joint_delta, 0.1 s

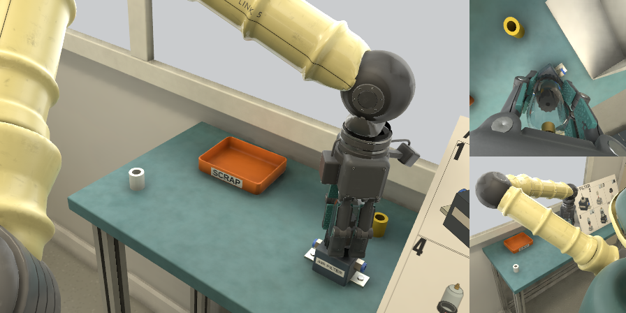R joints 121 -6 -83 131 67 -68 153, 331 -617 873, 0 0 -100, -100 3 0, 47. Torso joints 459. Camera -217 -425 1353, 84 -4 -54, -1 -100 5

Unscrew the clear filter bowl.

R525503518499486526373490
